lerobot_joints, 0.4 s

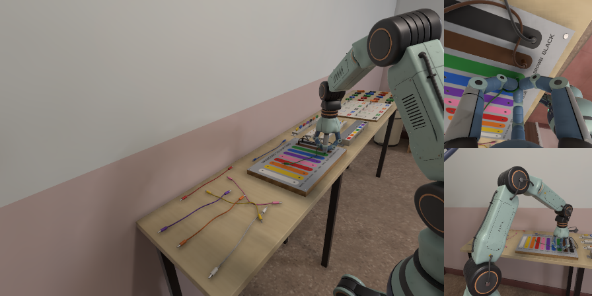R joints 42 17 100 11 55 146, 363 -311 42, -1 1 -100, -97 23 1, 4, tips 0 -9 133, 9 5 133, -9 5 134. Torso joints 87. Base. Camera 53 584 495, 66 -62 -42, -72 -69 -9
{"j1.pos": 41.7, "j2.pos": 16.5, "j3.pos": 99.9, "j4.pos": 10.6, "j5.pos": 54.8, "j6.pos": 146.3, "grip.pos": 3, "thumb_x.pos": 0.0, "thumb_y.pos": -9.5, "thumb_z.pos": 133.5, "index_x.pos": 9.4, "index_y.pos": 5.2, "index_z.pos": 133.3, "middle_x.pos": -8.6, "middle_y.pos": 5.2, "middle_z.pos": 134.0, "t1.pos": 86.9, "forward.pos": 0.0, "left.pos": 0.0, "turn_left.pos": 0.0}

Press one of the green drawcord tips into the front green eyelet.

{"j1.pos": 41.4, "j2.pos": 17.3, "j3.pos": 100.1, "j4.pos": 10.6, "j5.pos": 53.9, "j6.pos": 146.4, "grip.pos": 0, "thumb_x.pos": 0.0, "thumb_y.pos": -5.7, "thumb_z.pos": 130.3, "index_x.pos": 3.4, "index_y.pos": 2.2, "index_z.pos": 129.0, "middle_x.pos": -2.2, "middle_y.pos": 1.2, "middle_z.pos": 128.8, "t1.pos": 86.8, "forward.pos": -0.1, "left.pos": 0.1, "turn_left.pos": 0.0}
